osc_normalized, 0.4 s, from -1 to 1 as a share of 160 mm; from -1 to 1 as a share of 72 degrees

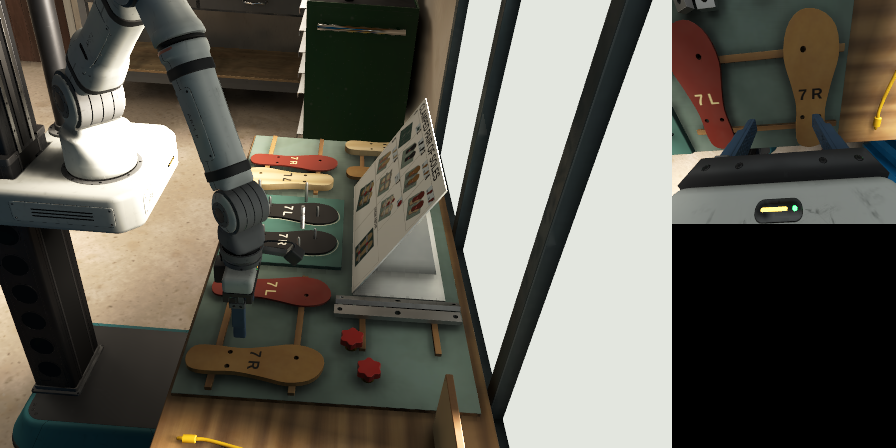R 424 -340 93, -1 1 -100, 1 -100 -1, 80. Base. Camera 578 -1077 811, -1 82 -57, 100 5 6

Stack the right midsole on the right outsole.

[-0.003, -0.239, -0.014, 0.000, 0.000, 0.000, -0.45, 0.000, 0.000, 0.000]
